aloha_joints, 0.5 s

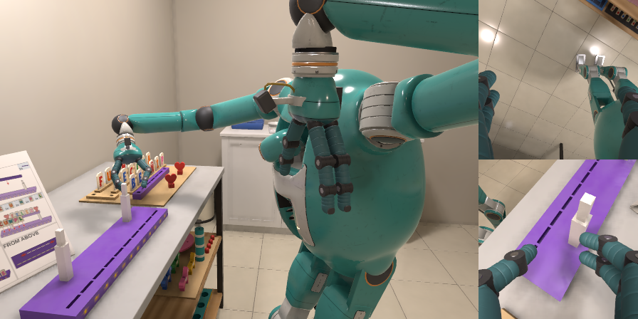R joints 56 59 -36 63 116 -90 0, 516 -290 121, -8 72 -69, 99 13 2, 46, tips 0 -32 145, 12 31 146, -12 31 147. L joints 113 112 -77 131 -60 99 -45, 272 354 325, 0 0 -100, 0 -100 0, 126, tips 0 75 145, 12 -74 147, -12 -74 147. Torso joints 478. Base. Camera 505 760 488, -29 -92 -27, -95 31 0
[1.973, 1.956, -1.352, 2.282, -1.048, 1.727, -0.785, 1.00, 0.000, 0.075, 0.145, 0.012, -0.074, 0.147, -0.012, -0.074, 0.147, 0.972, 1.035, -0.624, 1.092, 2.028, -1.566, 0.002, 0.36, 0.000, -0.032, 0.145, 0.012, 0.031, 0.146, -0.012, 0.031, 0.147, 0.478, 0.000, 0.000, 0.000]

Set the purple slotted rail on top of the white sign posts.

[1.972, 1.956, -1.352, 2.282, -1.048, 1.727, -0.786, 1.00, 0.000, 0.075, 0.145, 0.012, -0.074, 0.147, -0.012, -0.074, 0.147, 1.143, 0.969, -0.725, 0.848, 1.896, -1.840, -0.361, 0.36, 0.000, -0.031, 0.145, 0.012, 0.030, 0.146, -0.012, 0.031, 0.147, 0.478, 0.000, 0.000, 0.000]
